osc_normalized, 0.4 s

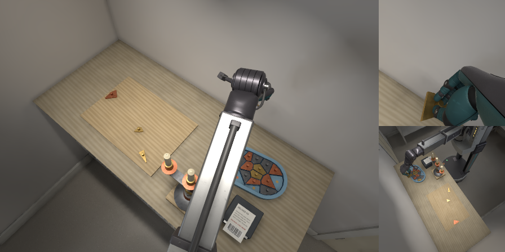R 796 345 342, 0 0 -100, 99 10 0, 6, tips 15 35 122, 24 54 120, 6 57 123, -8 30 72, -17 31 65. Base. Camera 331 150 971, 33 36 -87, 74 -67 1

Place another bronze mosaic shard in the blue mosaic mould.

[0.000, -0.003, 0.001, 0.000, 0.000, 0.000, 1.00, 0.000, 0.000, 0.000, 0.000, 0.000, 0.000, 0.000, 0.000, 0.000, 0.000, 0.000, 0.000, 0.000, 0.000, 0.000, 0.174, -0.594, 0.000]
